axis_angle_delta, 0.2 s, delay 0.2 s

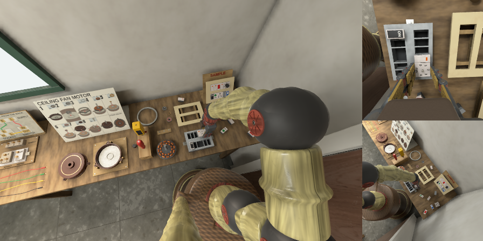R 384 184 59, 1 0 -100, 83 56 1, 43. Camera 32 214 915, 39 15 -91, 35 -94 0

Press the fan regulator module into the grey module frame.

position: 0.0 0.1 0.0; rotation: 0.31 -0.95 -0.06 0.4; gripper: 5.8
